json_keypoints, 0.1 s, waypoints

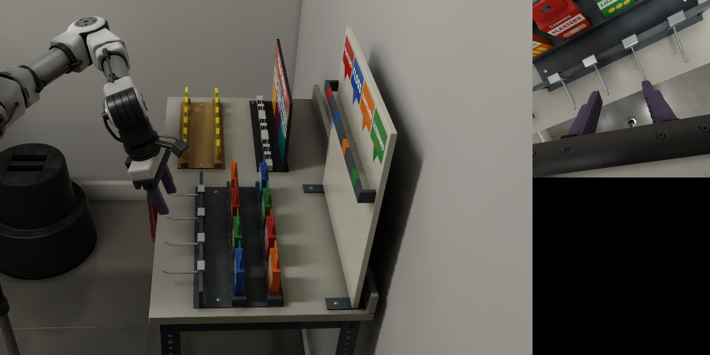R 606 -39 122, 30 -3 -95, -20 -98 -4, 56. Base. Camera 677 -1064 971, 10 79 -61, 99 -8 6
{"arm": {"points": [569.4, -36.2, 236.3, 613.5, -2.2, 123.5, 598.4, -76.5, 120.7]}, "base": [0.0, 0.0, 0.000]}

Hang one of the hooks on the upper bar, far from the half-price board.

{"arm": {"points": [575.2, -86.8, 235.3, 621.8, -52.2, 123.6, 612.7, -127.5, 122.2]}, "base": [-0.2, -0.1, -0.001]}
